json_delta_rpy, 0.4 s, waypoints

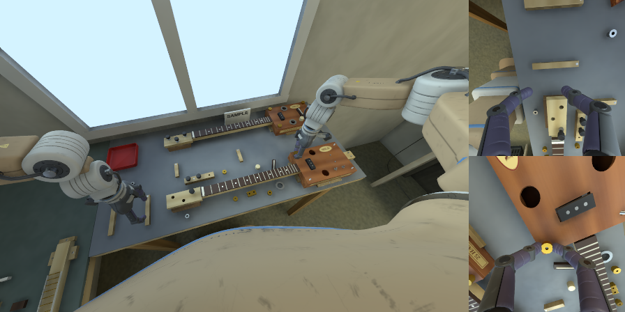R 393 -384 66, 0 0 -100, -89 45 0, 13, tips 0 -15 146, 0 15 146. L 296 250 102, 0 0 -100, 100 0 0, 47, tips 0 32 146, 0 -32 146. Base. Head -14 57. Camera 84 -18 648, 52 -13 -84, -25 -97 0

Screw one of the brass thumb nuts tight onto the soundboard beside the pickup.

{"right": {"position": {"x": 0.2, "y": -0.4, "z": 0.4}, "rotation": {"roll": 0.1, "pitch": 0.1, "yaw": -55.4}, "grip": 0.00, "thumb": {"thumb_x": 0.0, "thumb_y": 12.4, "thumb_z": -5.0}, "index": {"index_x": 0.0, "index_y": -18.2, "index_z": -7.8}}, "left": {"position": {"x": -0.1, "y": 0.0, "z": 0.1}, "grip": 0.38, "thumb": {"thumb_x": 0.0, "thumb_y": 0.4, "thumb_z": -0.3}, "index": {"index_x": 0.0, "index_y": -0.7, "index_z": -0.1}}, "base": {"forward": 0.0, "left": -0.1, "turn_left": 0.0}, "head": {"pan": 0.1, "tilt": 0.0}}
